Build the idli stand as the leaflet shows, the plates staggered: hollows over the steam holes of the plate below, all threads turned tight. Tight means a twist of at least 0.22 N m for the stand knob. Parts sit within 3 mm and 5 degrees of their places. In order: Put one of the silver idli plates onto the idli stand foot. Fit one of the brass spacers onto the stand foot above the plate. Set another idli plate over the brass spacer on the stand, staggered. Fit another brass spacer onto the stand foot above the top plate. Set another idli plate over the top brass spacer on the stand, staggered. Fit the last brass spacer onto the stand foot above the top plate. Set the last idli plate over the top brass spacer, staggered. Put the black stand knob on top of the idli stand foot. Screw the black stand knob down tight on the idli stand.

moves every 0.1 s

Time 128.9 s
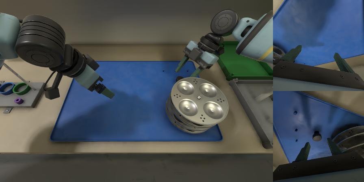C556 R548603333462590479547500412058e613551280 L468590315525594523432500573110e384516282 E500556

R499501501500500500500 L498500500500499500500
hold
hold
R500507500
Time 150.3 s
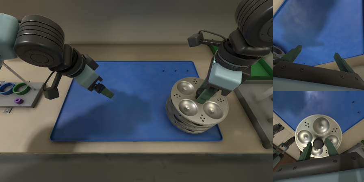C556 R548581296500600500547500588045e620540273 L468590315525594523432500573110e383516282 E500556

R500500500500499500500
R500500500500500500475
hold
hold
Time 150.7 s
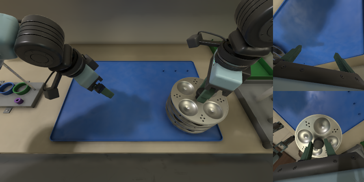C556 R548581296500600500546500589033e620540273 L468590315525594523432500573110e383516282 E500556

hold
hold
hold
R500501500500523500500
R500501500500546500500
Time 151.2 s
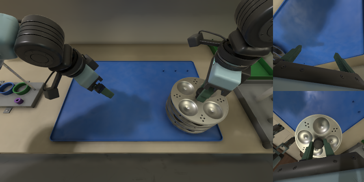C556 R548581296500600500558500582032e620540273 L468590315525594523432500573110e383516282 E500556

R500502500500553500500e500495499
R500503500500553500500
R500504500500554500500
R500505500500554500500e500496499
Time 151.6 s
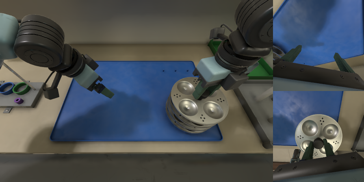C556 R547581296500600500599500514032e620538273 L468590315525594524432500573110e383516282 E500556

R500505500500554500500e500495499
R501505500499554500500e500496499
R501505500499554500500
R501505500499555500500
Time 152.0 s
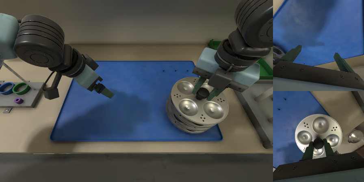C556 R547581296500600500578500437032e621535273 L468590315525594523432500573110e384516282 E500556

R501505500500554500500
R501505500500554500500e501498499
R501505500499553500500e502494498
R501505500499554500500
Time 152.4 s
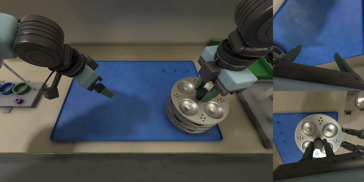C556 R547581296500600500508500400032e620533272 L468590315525594524432500573110e383516282 E500556

R501505500500554500500
R501505500499553500500
R501505499499554500500e501496498
R501505499499554500500
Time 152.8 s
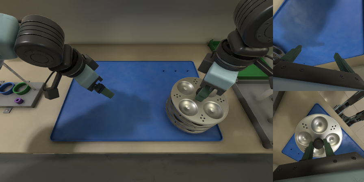C556 R547581296500600501432501427032e620532272 L468590315525594523432500573110e383516282 E500556

R501505499499554501500
R501505499499554501500
R501505499499554501500e500496498
R501505499499554501500e502495497
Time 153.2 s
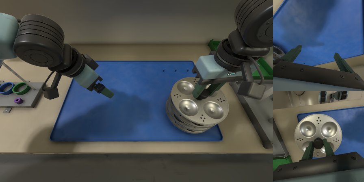C556 R547581296501600501400501500032e620529271 L468590315525594524432500573110e383516281 E500556

R501505499499554501500e500496498
R500505499499554501500
R500504499499554501500
R500503499500554501500
